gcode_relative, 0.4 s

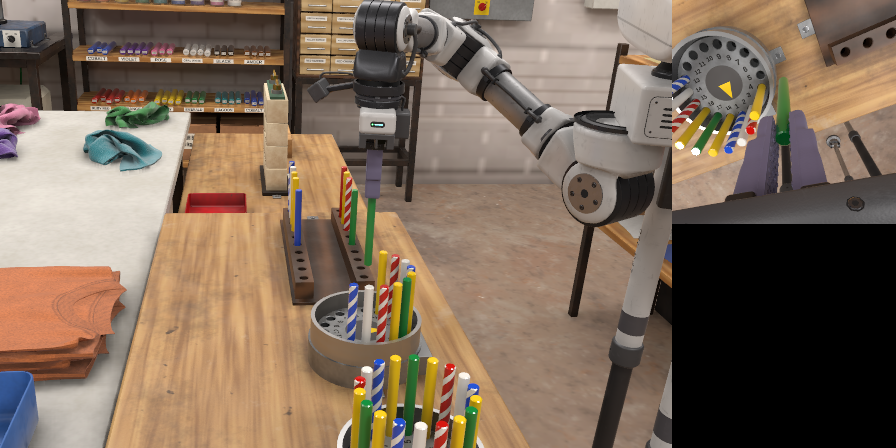R 584 139 225, 0 -1 -100, 15 -99 1, 10. Base. Camera 463 1104 555, 16 -91 -37, -98 -19 4

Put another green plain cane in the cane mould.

G91 G1 X-5.5 Y28.3 Z-36.1 A0.0 B0.0 C0.0 S0.5
